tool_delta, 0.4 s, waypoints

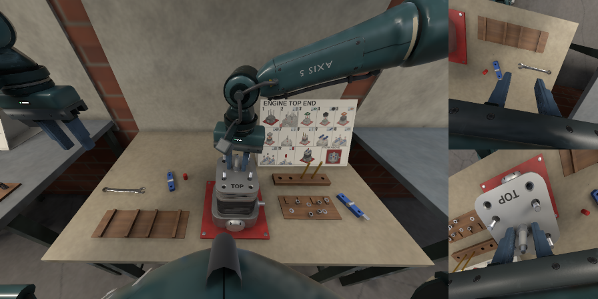R 34 302 280, 0 100 1, -98 -1 18, 29. L -333 213 263, 1 100 -1, -100 1 3, 40. Base. Head 0 41. Camera 528, 0 66 75, 100 0 0

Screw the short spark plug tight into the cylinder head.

R500500500500500391500 L500500500 B500500500
